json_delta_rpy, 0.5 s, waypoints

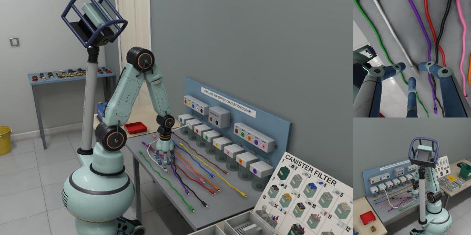R 246 11 41, -3 0 -100, 59 -81 -2, 34, tips 0 -25 146, 21 12 147, -22 13 147. Base. Camera -397 -1257 871, 46 81 -37, 87 -49 0

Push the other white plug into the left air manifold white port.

{"arm": {"position": {"x": -6.3, "y": 0.2, "z": -11.7}, "rotation": {"roll": 0.0, "pitch": 0.0, "yaw": 1.1}, "grip": 0.03, "thumb": {"thumb_x": 0.0, "thumb_y": 14.1, "thumb_z": -4.6}, "index": {"index_x": -17.5, "index_y": -10.6, "index_z": -7.5}, "middle": {"middle_x": 17.5, "middle_y": -9.7, "middle_z": -7.5}}, "base": {"forward": 0.1, "left": 0.0, "turn_left": 0.0}}
